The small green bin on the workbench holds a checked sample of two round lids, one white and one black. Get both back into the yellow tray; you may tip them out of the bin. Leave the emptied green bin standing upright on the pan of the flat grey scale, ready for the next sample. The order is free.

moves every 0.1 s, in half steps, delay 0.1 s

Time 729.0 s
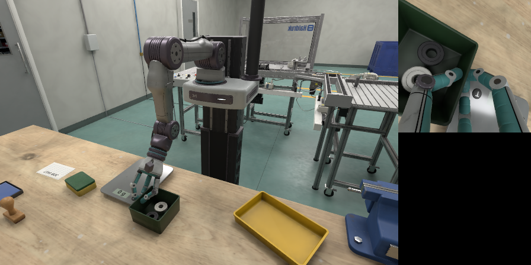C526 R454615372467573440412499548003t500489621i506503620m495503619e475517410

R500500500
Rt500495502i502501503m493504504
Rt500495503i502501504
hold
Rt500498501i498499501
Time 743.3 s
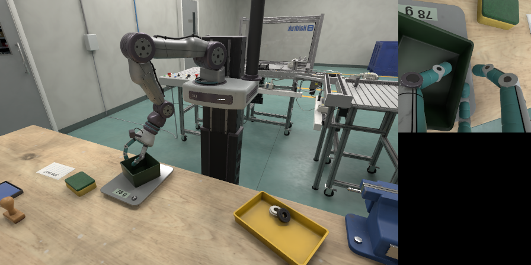C526 R435610419447575461445505584038t500470623i520512622m480511622e452513431

R500432504500502498500t500501500m496502500
R505414507505502493500
R511406511510500487500
R516406516514500482500
R518414516517500478500m500500501
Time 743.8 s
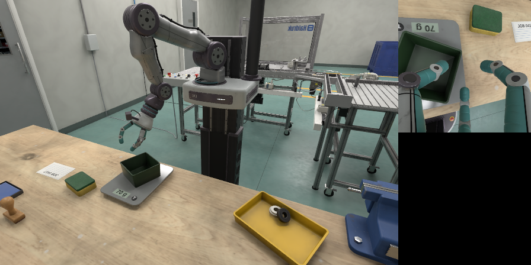C526 R436593420451579464446505584049t500468623i527515623m473515623e457491435

R516434514515500480500
R511458509510500487500
R503480504505500493500
hold
hold
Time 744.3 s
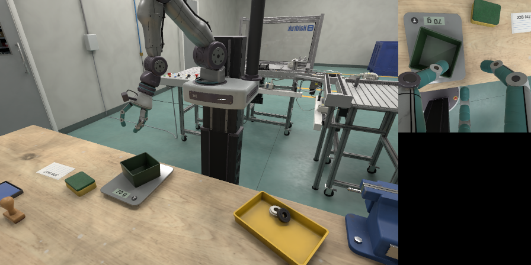C526 R440578423462588472447504585049t500468623i527516623m473516624e469472444

hold
hold
hold
hold
hold
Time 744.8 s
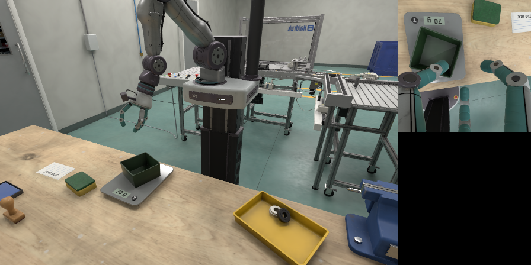C526 R440578423462588472447504585049t500468623i527516623m473516624e469472444

hold
hold
hold
hold
hold
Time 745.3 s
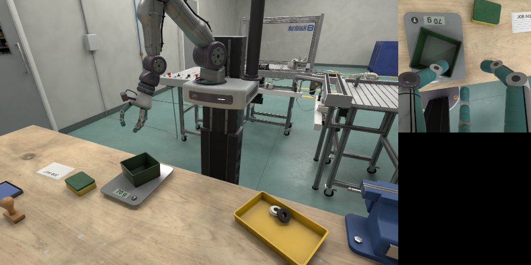C526 R440578423462588472447504585049t500468623i527516623m473516624e469472444

done
